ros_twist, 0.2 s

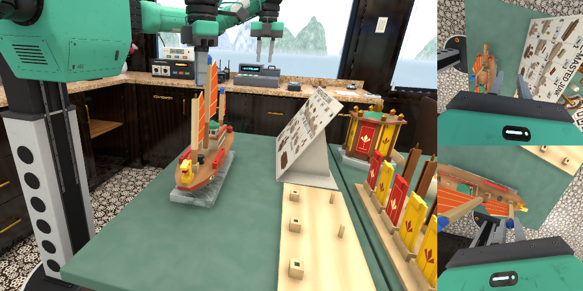R 475 -82 1127, 1 -3 -100, 52 -85 3, 17. L 586 319 1168, 0 0 -100, 100 3 0, 30. Base. Camera 666 -662 1200, -22 91 -36, 97 25 4

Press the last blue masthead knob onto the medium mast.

right_twist: {linear: {x: -0.006, y: -0.003, z: -0.007}, angular: {x: 0.00, y: 0.00, z: 0.00}}
right_gripper: {position: 0.000}
left_twist: {linear: {x: 0.000, y: 0.000, z: 0.000}, angular: {x: 0.00, y: 0.00, z: 0.00}}
left_gripper: {position: 0.030}
cmd_vel: {linear: {x: 0.000, y: 0.000}, angular: {z: 0.00}}
